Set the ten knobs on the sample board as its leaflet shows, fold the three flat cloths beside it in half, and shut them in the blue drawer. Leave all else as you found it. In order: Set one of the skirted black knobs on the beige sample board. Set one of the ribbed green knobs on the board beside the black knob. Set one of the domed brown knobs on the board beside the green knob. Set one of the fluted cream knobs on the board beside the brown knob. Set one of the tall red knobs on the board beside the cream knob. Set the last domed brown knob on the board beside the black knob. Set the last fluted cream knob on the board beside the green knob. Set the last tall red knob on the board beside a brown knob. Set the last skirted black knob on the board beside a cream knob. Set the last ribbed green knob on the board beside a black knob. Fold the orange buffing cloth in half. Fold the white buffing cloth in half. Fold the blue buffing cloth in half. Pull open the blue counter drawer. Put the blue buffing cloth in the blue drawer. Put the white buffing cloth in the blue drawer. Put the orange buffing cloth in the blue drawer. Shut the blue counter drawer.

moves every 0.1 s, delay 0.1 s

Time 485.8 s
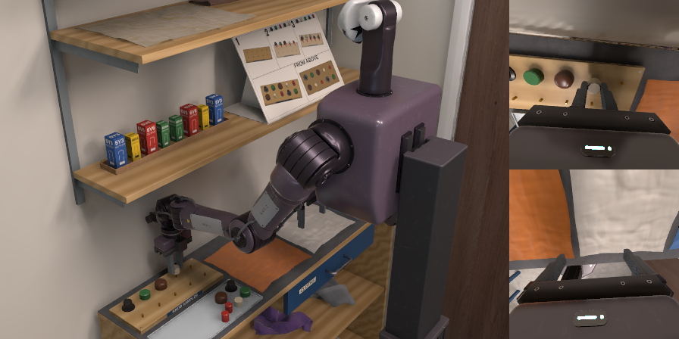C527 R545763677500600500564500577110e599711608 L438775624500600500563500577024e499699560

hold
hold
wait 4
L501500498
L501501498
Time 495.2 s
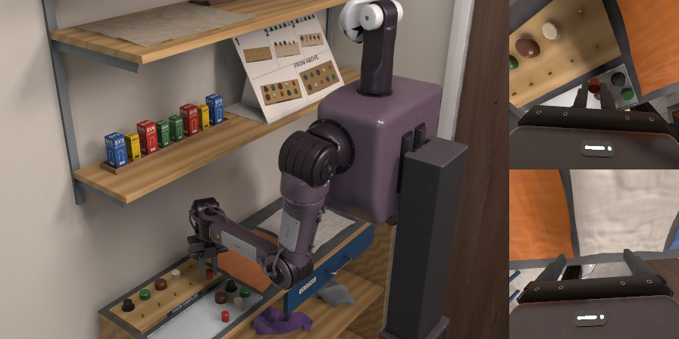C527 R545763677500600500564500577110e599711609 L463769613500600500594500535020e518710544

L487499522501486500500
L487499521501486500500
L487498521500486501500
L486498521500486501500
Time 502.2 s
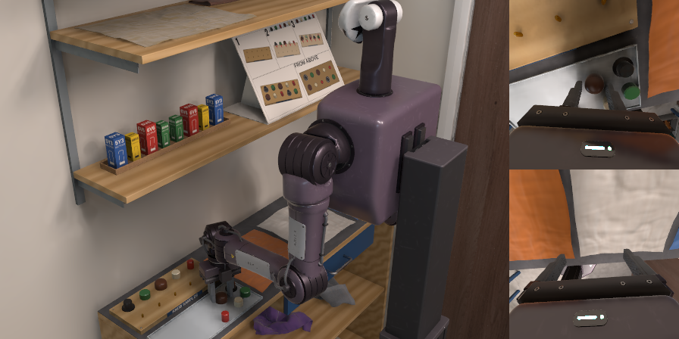C527 R545763677500600500564500577110e598711609 L474783599500600500588500548044e528712528

hold
hold
L500499499500500500460
L500500499500500500460
L500500500500500500460
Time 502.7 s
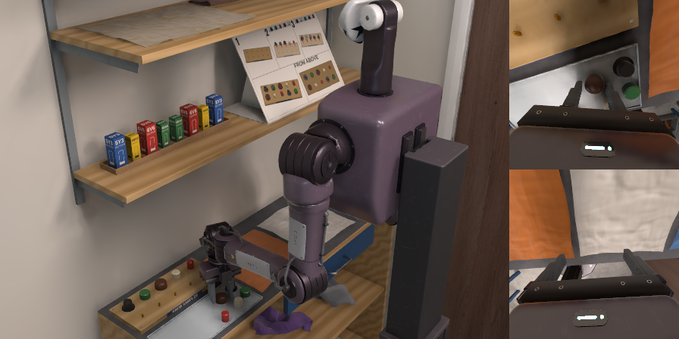C527 R545763676500600500564500577110e598711609 L474783599500600500588500548044e528712528

hold
L501499499500500500462
hold
hold
hold
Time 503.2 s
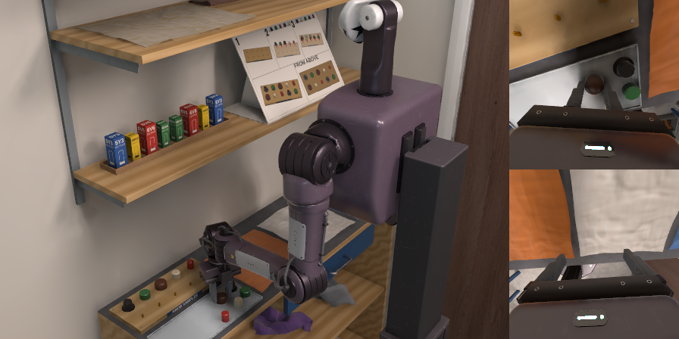C527 R545763676500600500564500577110e598711609 L474783599500600500588500548036e528712528

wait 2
L500493500
L500485500
L499474498
L495468497500499500500
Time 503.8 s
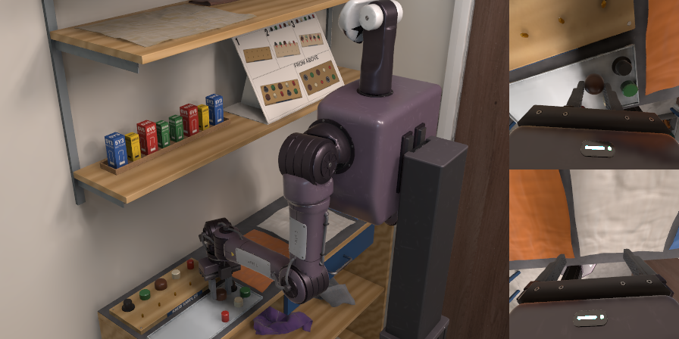C527 R545763676500600500564500577110e598711609 L474776599500600500588500548036e530712529

L482477492500496500500
L469490487500493500500
L462497485500492500500
L459499484500492500500
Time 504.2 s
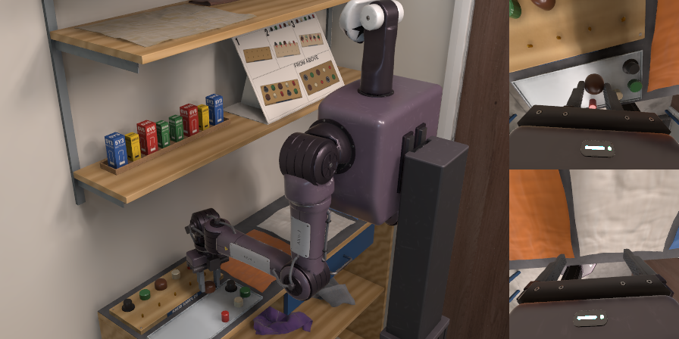C527 R545763676500600500564500577110e598711609 L462770594500600500583500555036e528712533

L459499484500492500500
L460499484500491501500
L460499484500491501500
L460499484500492500500
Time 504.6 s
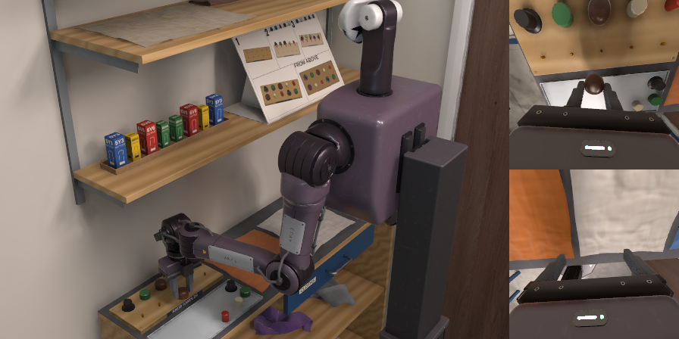C527 R545763676500600500564500577110e598711609 L443770587500600500575500566036e518711538

L460499484500492500500
L460500484500492501500
L464503485500492501500
L470506487500493501500
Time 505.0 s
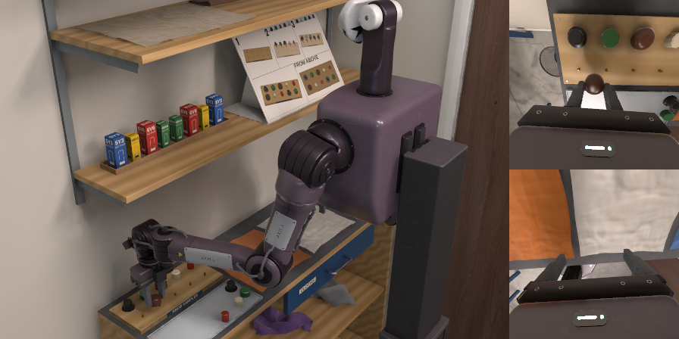C527 R545763676500600500564500577110e599711609 L426771580501600500566499575036e506708540

L482509493
L494510497500499500500
L501506499
hold
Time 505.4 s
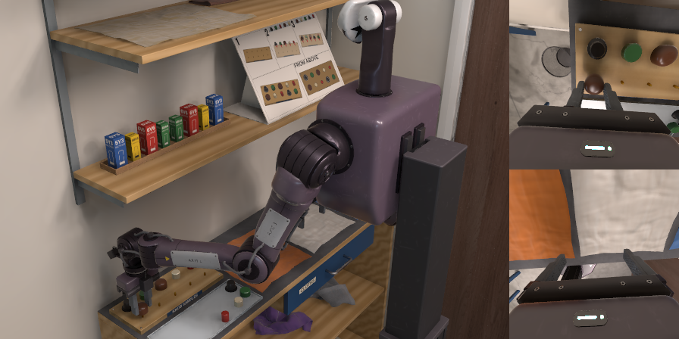C527 R545763676500600500564500577110e599711609 L420775578501600500564499577036e502706541

hold
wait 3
L501499500
L501499501
hold
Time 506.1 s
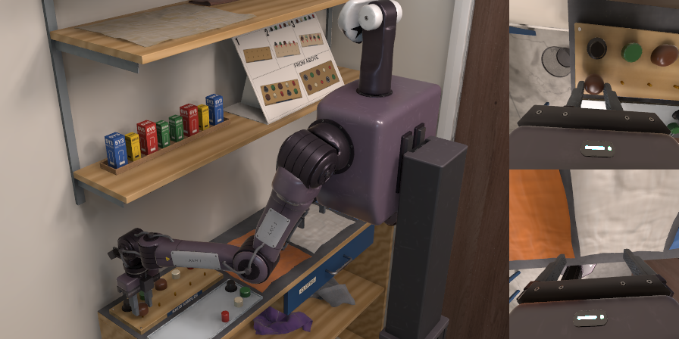C527 R545763676500600500564500577110e599711609 L421775578500600500564499577036e502706541

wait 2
L502500499
L502501499
L501503500
L501504500
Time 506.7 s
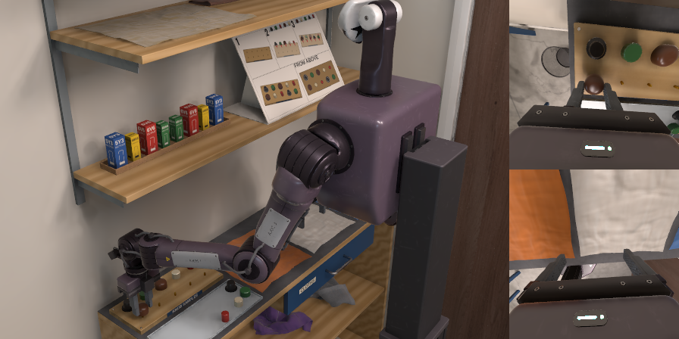C527 R545763676500600500564500577110e599711609 L421775579500600500564499577036e502706541

L501505499
L501506499
L501505500
L501506501
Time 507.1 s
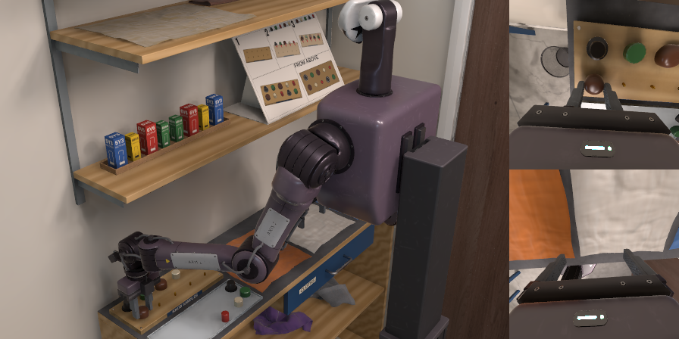C527 R545763676500600500564500577110e599711609 L421778578501600500564500577036e501706540

L501509501
L501511501500500500500
L501513501
hold
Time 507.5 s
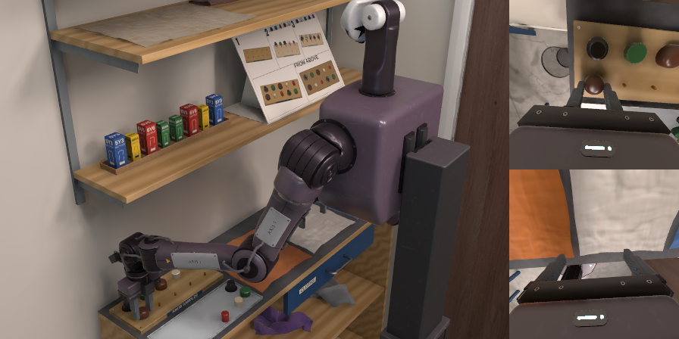C527 R546763676500600500564500577110e599711609 L421779578500600500563500577036e500705540

hold
hold
L501504501
L501502501
L501499501
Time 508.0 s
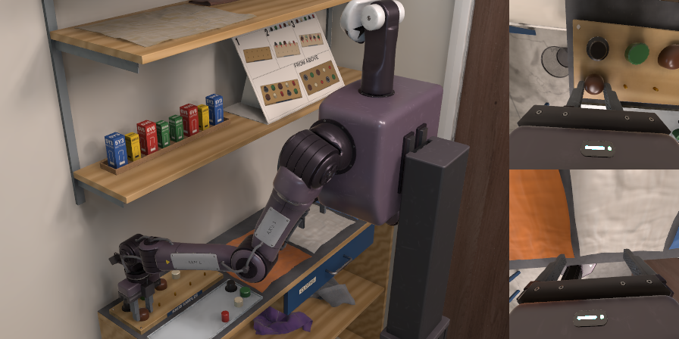C527 R545763676500600500564500577110e598711609 L421780578500600500563500577036e500705540

L501498501
L501497501
hold
hold
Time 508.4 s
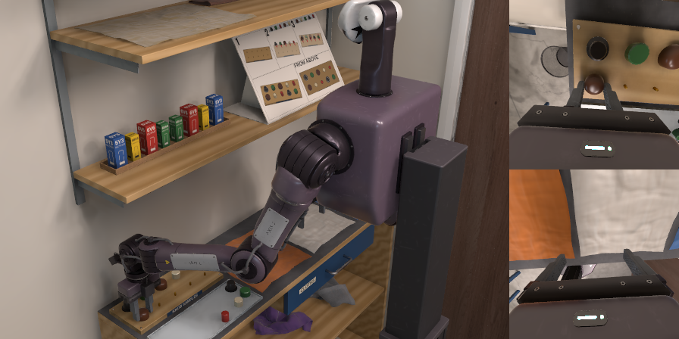C527 R545763676500600500564500577110e598711609 L421780578500600499563500577036e501706540

L501497502501500500510
hold
hold
hold
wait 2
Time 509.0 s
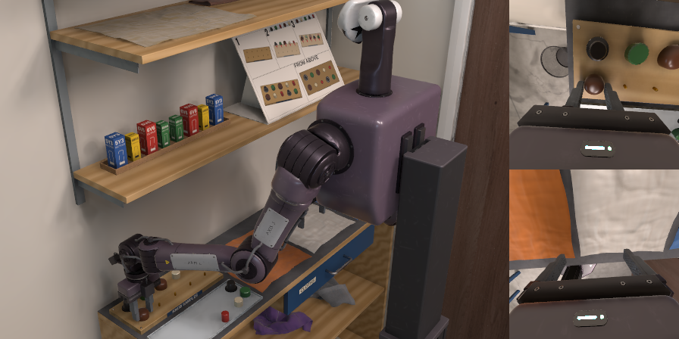C527 R545763676500600500564500577110e599711609 L420779579500600500564500577046e501706541

hold
hold
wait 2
L502499499
L502499498
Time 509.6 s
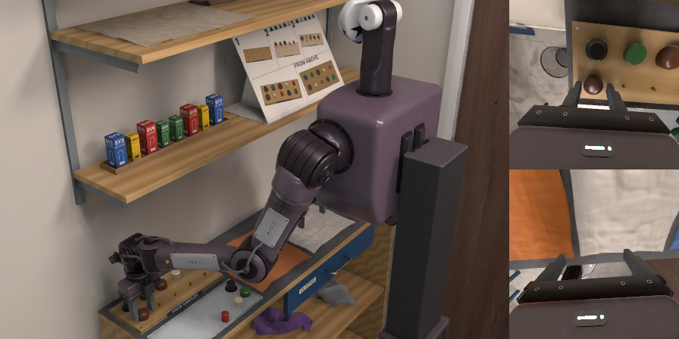C527 R545763676500600500564500577110e599711609 L421779579500600500564499577046e501706540

hold
hold
hold
L501493500
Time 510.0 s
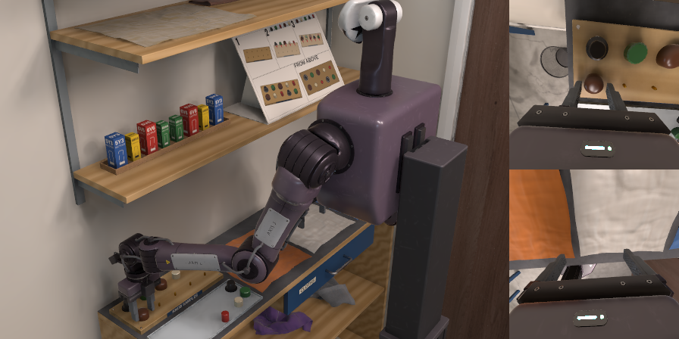C527 R545763676500600500564500577110e599711609 L421779578500600500563499577046e501706540

L501486500
L505477500500501501500
L510471502500502501497
L522479505500504500500
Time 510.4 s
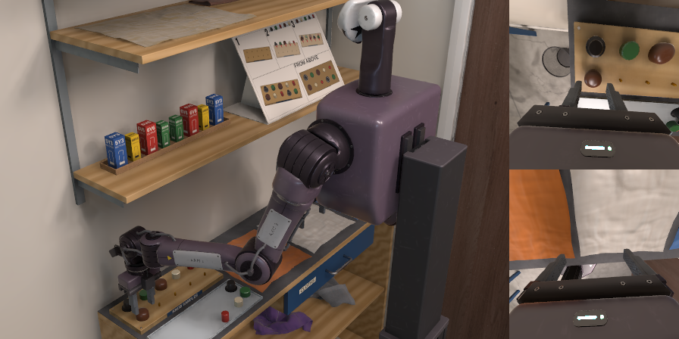C527 R545763676500600500564500577110e599711609 L423770579499600501565500576046e505707540

L535493507500507499500
L541500508499509500500
L542501510500509500500
L542501510500509499500
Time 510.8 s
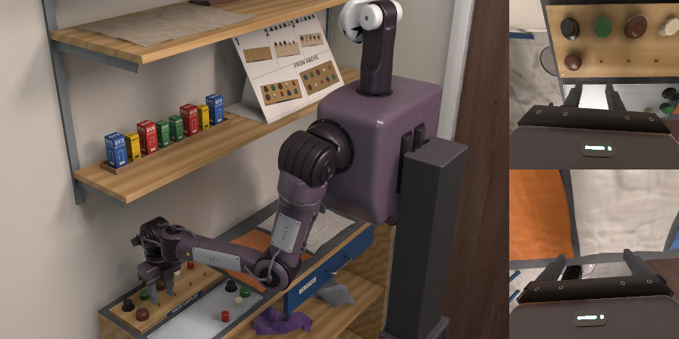C527 R545763676500600500564500577110e599711609 L439768583500600500573500568043e517711537

L541502509500509500497
L541502509500508500500
L542502509500508500500
L542501509500509500500
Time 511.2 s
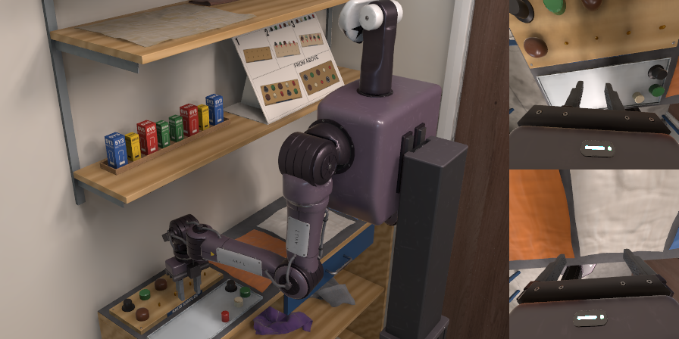C527 R545763676500600500564500577110e598711609 L458769587499600500582500558040e529712532

L541501509500509499497
L541502509500509499500
L541502509500508500500
L540503508500508500500
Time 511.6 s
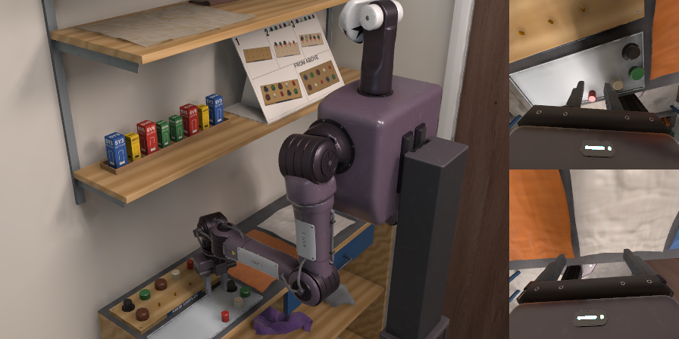C527 R545763676500600500564500577110e598711609 L474770591500600500588500547037e534712527

L537506507500508500500
L524518505501505500500
L511528502501502499500
L504526501
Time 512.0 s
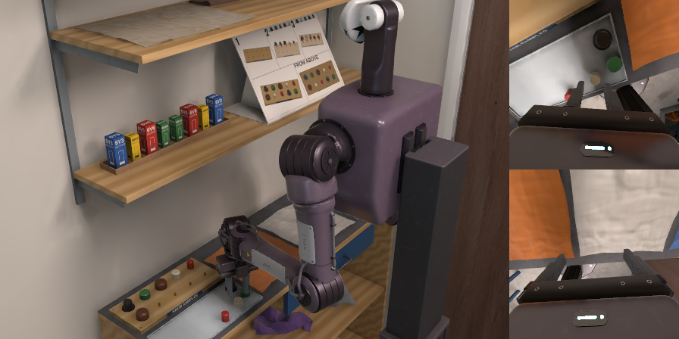C527 R545763676500600500564500577110e598711609 L487778595500600500592500538037e535711519

L501517500
L500507499
L501501499
hold
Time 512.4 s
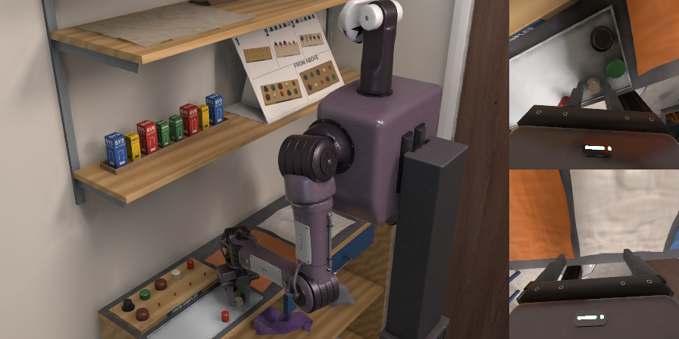C527 R545763677500600500564500577110e598711609 L487783595500600500592500538037e534711519

hold
L500500500500500500463
hold
hold
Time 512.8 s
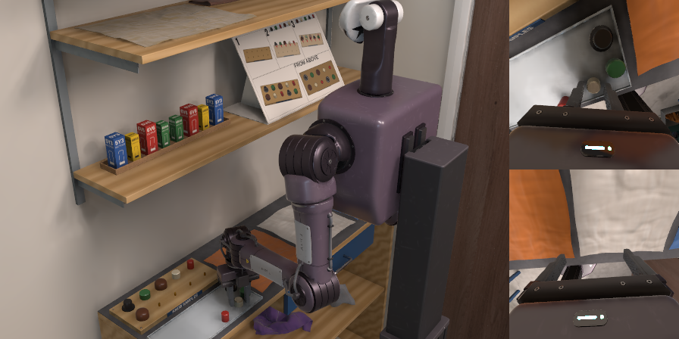C527 R545763676500600500564500577110e598711609 L487783595500600500592500538033e534711520

L501499499
hold
hold
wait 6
L500493499
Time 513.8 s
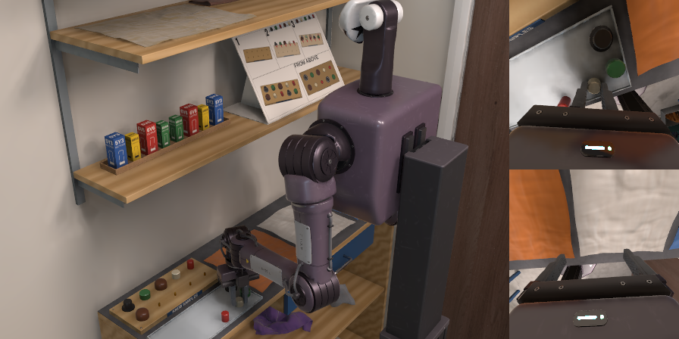C527 R545763676500600500564500577110e598711609 L487783595500600500592500538024e534711520

L499485499
L498475499
L494469499500498500500
L481477498500495500500
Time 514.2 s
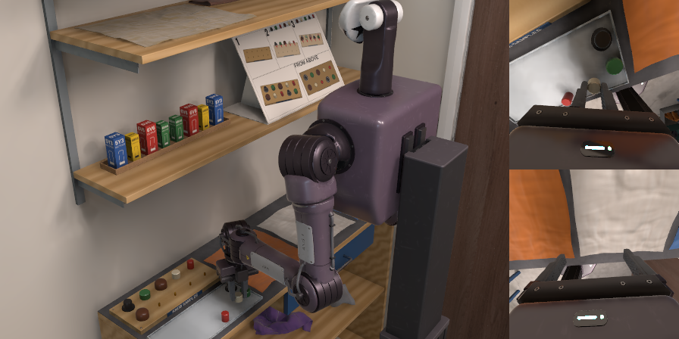C527 R545763676500600500564500577110e598711609 L486776595500600500592500538024e536711520

L467490497499492500500
L459497498500490500500
L457499497500489501500
L457500496500489501500
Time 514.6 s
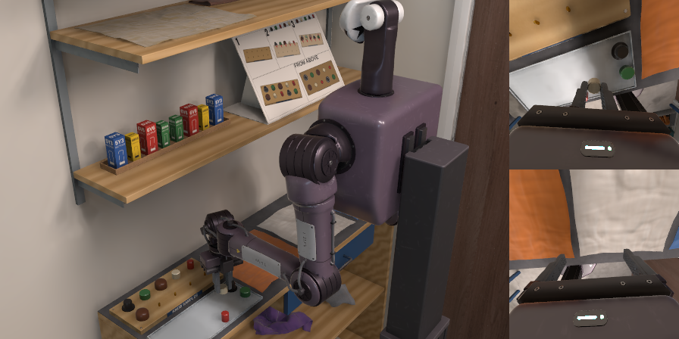C527 R545763677500600500564500577110e598711609 L471770594501600500586499551024e532712530

L458499496500490500500
L458499497500490500500
L458499497500489501500
L457499496500489501500
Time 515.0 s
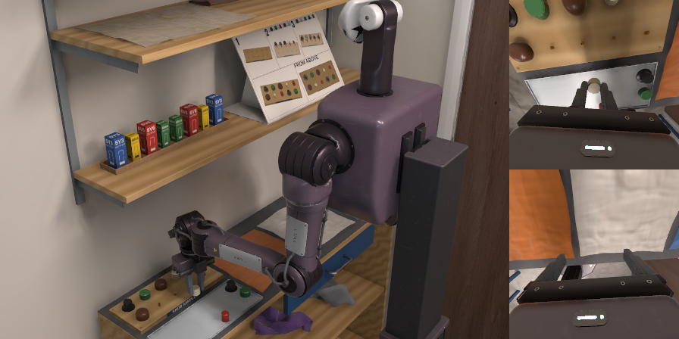C527 R545763676500600500564500577110e599711609 L452770592501600500577499564024e521711537

L458499496500489501500
L462503497500490501500
L467507497500492500500
L481509498500496500500
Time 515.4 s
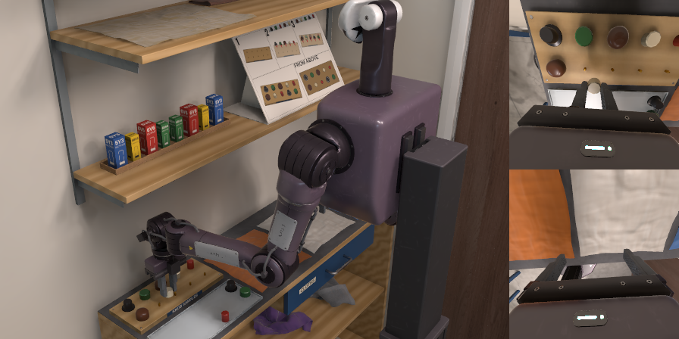C527 R545763676500600500564500577110e599711609 L434772591500600500566500575024e508708543

L495510499
L501506499500499501500
hold
hold
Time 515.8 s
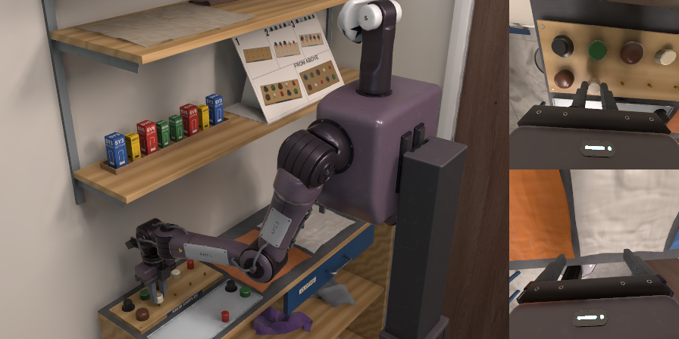C527 R545763676500600500564500577110e599711608 L430775590500600500563500577024e506707543

hold
hold
hold
L501500500
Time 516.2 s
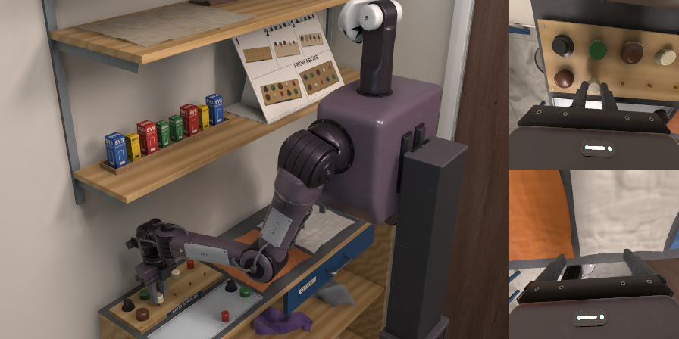C527 R545763676500600500564500577110e599711609 L430775590500600500563500577024e506707543

L501501500
L501503500
L501505500
L501506500
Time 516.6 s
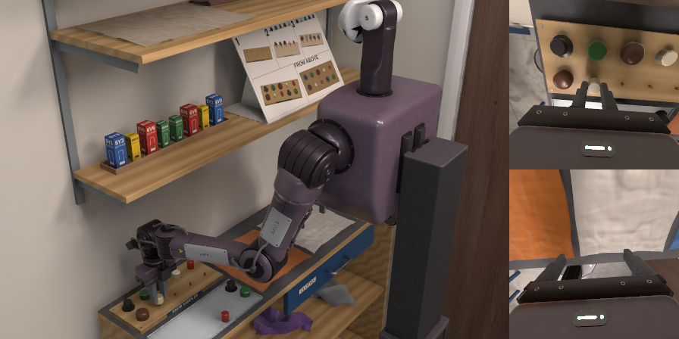C527 R545763676500600500564500577110e599711609 L430777591500600500563500577024e506707543

L501505499
L501505499
L501507500
L501509500
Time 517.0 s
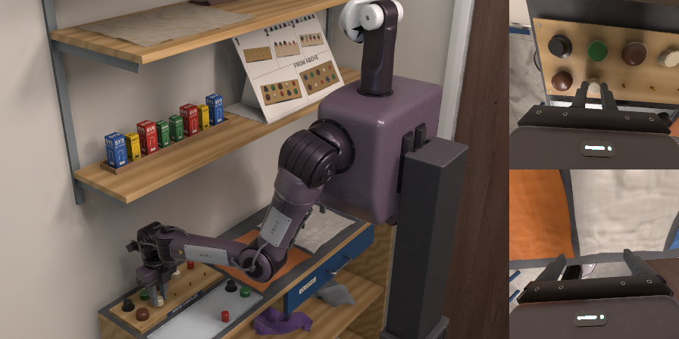C527 R546763676500600500564500577110e599711609 L430778591500600500563500577024e505707543

L501512500
L501512500
L502508500
L502507500
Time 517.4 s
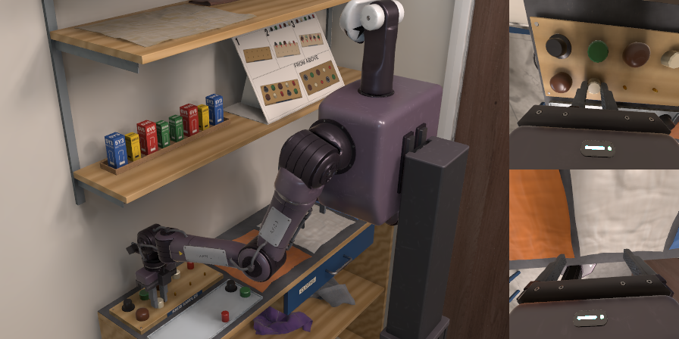C527 R545763676500600500564500577110e598711609 L430780590500600499563501577024e504707543

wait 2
L502506500
L502505500
L502502500
L502500500
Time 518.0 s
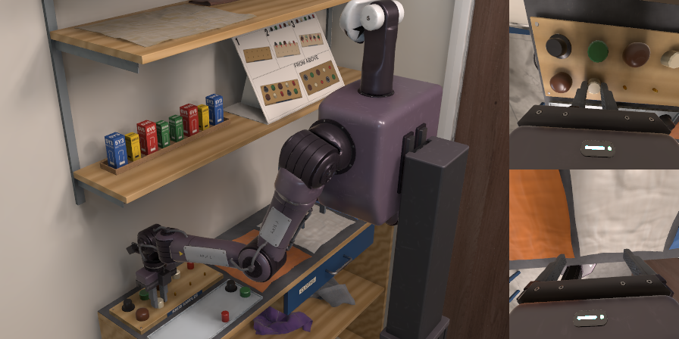C527 R545763676500600500564500577110e598711609 L430780590500600500563501577024e505707543

L502498500
hold
L502497500
hold
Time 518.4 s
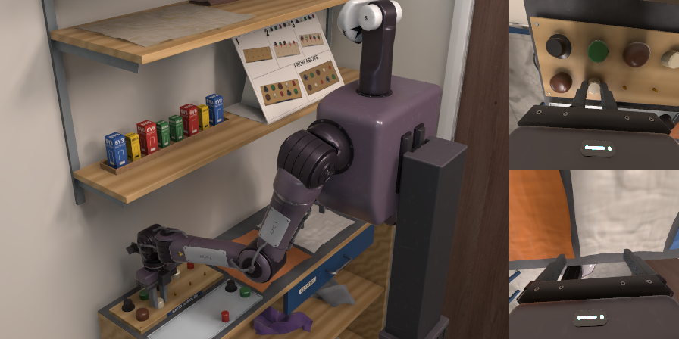C527 R545763676500600500564500577110e598711609 L430780590500600500563500577024e505707543

hold
L501497500501500500511
hold
hold
hold
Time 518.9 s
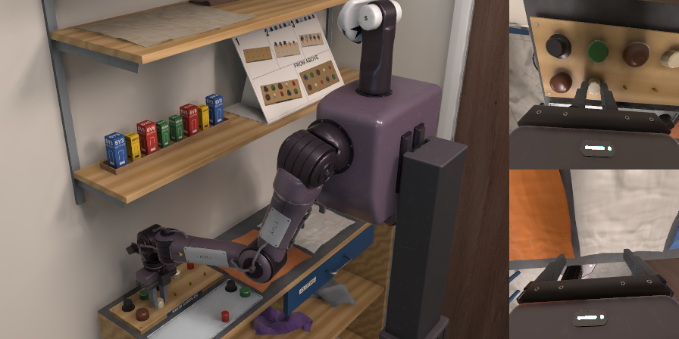C527 R545763676500600500564500577110e599711608 L430779591500600501563500577035e506707543

hold
hold
L501500500
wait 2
L502493499
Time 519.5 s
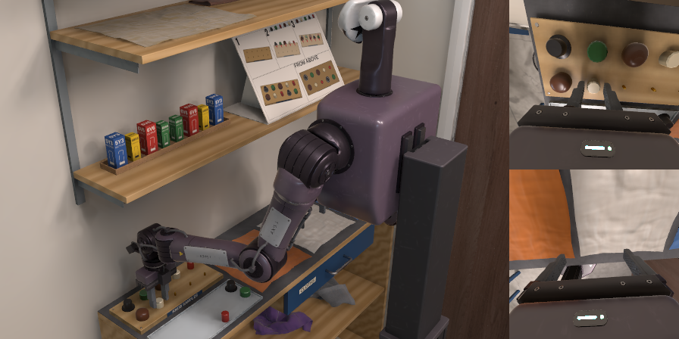C527 R545763676500600500564500577110e599711609 L430779591500600500563500577035e506707543

L502486499
L504477498
L509472497
L522481494
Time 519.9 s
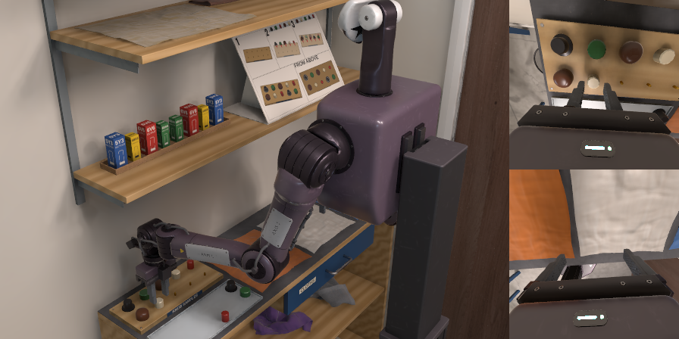C527 R545763676500600500564500577110e599711609 L431773590500600501563500577035e508708542

L534493491
L540500489
L541502488
L541503489
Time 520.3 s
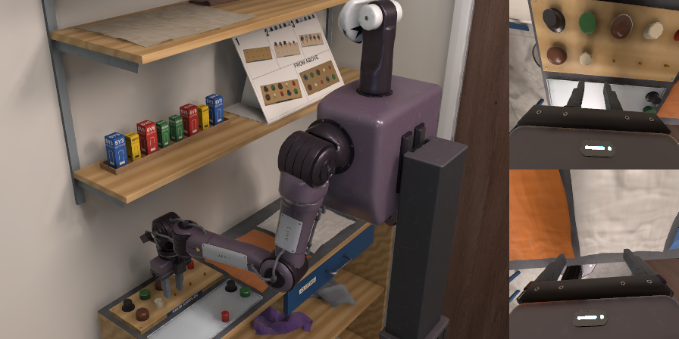C527 R545763676500600500564500577110e599711609 L446769587500600501563500577035e524712535

L540503489
L541502489
L541502489
L540503489
